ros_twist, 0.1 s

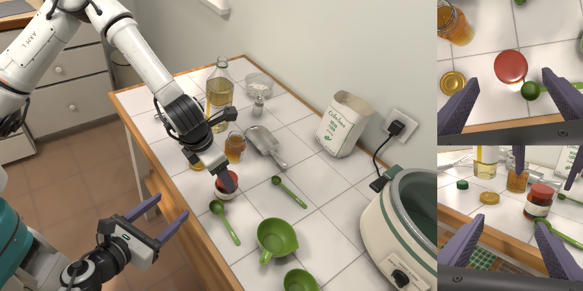R 427 246 76, 34 89 -30, 94 -35 1, 77. L 528 351 119, 28 27 -92, 69 -72 0, 95. Camera 577 -125 721, -8 69 -72, 98 20 7

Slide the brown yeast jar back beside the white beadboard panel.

right_twist: {linear: {x: 0.000, y: 0.000, z: 0.000}, angular: {x: 0.00, y: 0.00, z: 0.00}}
right_gripper: {position: 0.077}
left_twist: {linear: {x: 0.022, y: 0.004, z: -0.060}, angular: {x: 0.00, y: 0.00, z: 0.00}}
left_gripper: {position: 0.095}
